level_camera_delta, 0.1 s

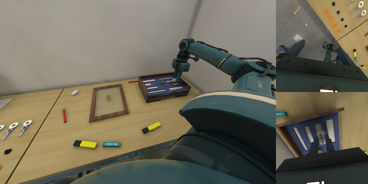R 262 328 546, -1 100 -1, 24 0 -97, 23. L -594 149 -51, 0 100 0, 63 0 77, 110. Base. Head -38 39. Camera 436, 0 64 77, 100 0 0

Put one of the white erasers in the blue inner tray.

R514520511501500499495 L500500500500500500500 B500500500 E499500
